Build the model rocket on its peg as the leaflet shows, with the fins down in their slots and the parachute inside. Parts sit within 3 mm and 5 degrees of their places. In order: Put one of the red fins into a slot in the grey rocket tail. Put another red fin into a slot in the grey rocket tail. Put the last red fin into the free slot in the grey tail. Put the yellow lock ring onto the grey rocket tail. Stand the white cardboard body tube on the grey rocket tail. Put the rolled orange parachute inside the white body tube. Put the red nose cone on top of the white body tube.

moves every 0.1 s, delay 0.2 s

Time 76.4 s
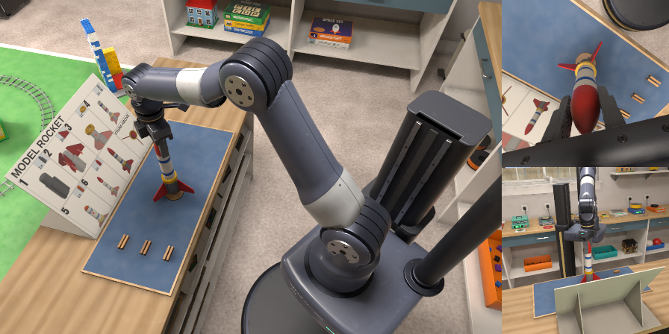C552 R438690414500600501557501418044e501593371

R501496499500500500505
R501491499
R501482499500500500514
R500472500
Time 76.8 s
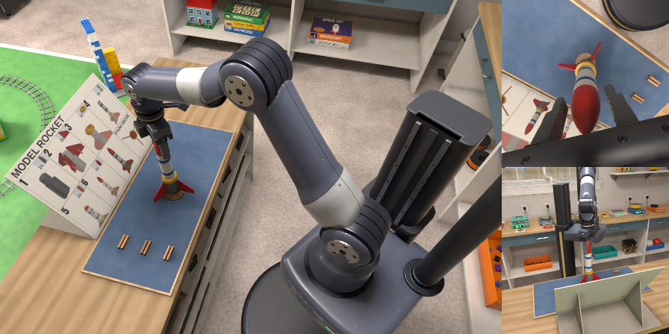C552 R439688413500600501557501418052e502593370

R501464499500500500521
R502460499
R507461495500500500523
R517464489
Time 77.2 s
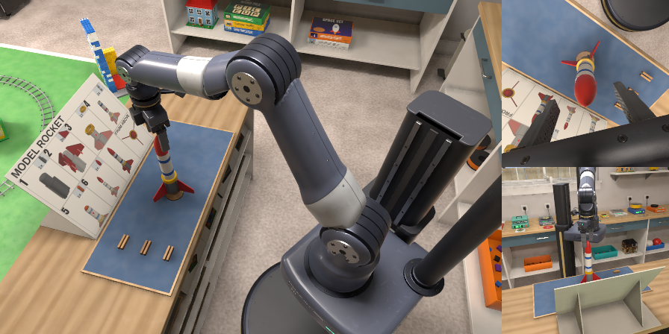C552 R439674413500600501557501418082e506589368

R525472483500500500516
R529481480
R525490483500500500504
R517494488
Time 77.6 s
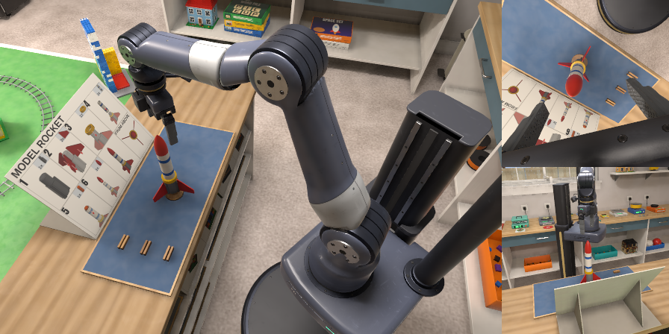C552 R448662407499600501556501417107e516581361

R510496493
hold
hold
hold
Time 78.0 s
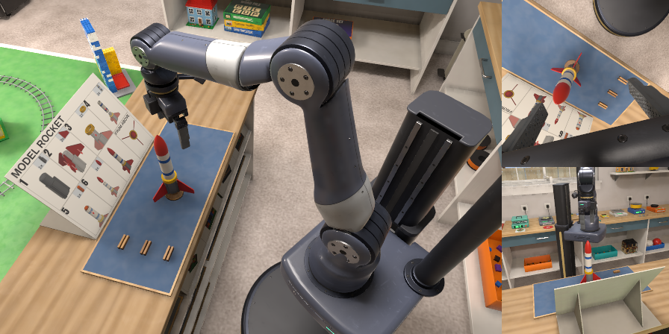C552 R453660404499600501556501417110e521578358

hold
hold
hold
hold
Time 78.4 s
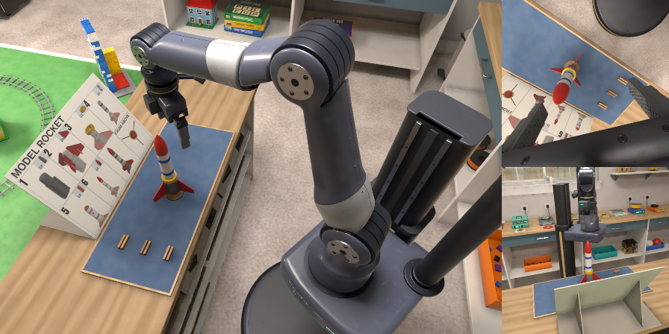C552 R453660404499600501556501417110e521579358

hold
hold
hold
hold
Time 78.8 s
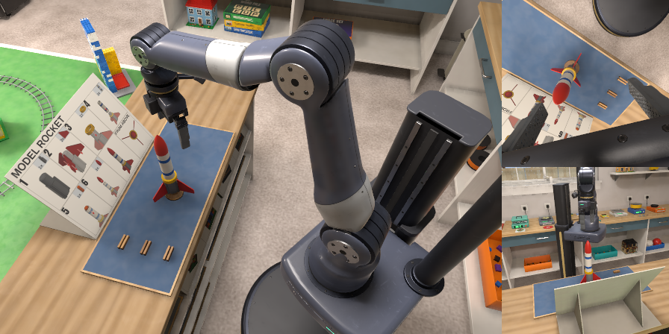C552 R453660404499600501556501417110e521579358

done
